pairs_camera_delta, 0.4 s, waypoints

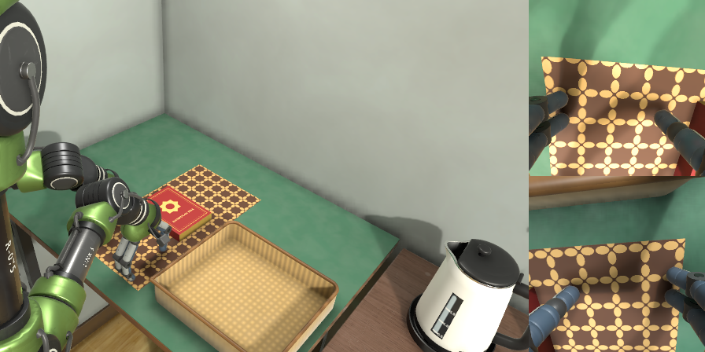R -258 180 1039, -5 76 64, -61 48 -63, 82, tips 0 -45 146, 12 55 146, -12 54 146. L -362 118 1105, -6 76 64, 62 -48 62, 82, tips 0 45 146, 12 -54 146, -12 -54 146. Base. Camera 806, 10 -80 -59

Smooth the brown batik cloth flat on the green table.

R: position x=+8 y=-2 z=+12 rotation rx=+1.0 ry=+0.7 rz=-0.5 grip=-17 thumb thumb_x=+0 thumb_y=-1 thumb_z=+0 index index_x=+0 index_y=-19 index_z=+1 middle middle_x=+0 middle_y=-18 middle_z=+1 | L: position x=+8 y=-2 z=+12 rotation rx=+1.1 ry=+0.5 rz=-0.6 grip=-18 thumb thumb_x=+0 thumb_y=+1 thumb_z=+0 index index_x=+0 index_y=+18 index_z=+1 middle middle_x=+0 middle_y=+17 middle_z=+1 | base forward=+0 left=+0 turn_left=+0.0
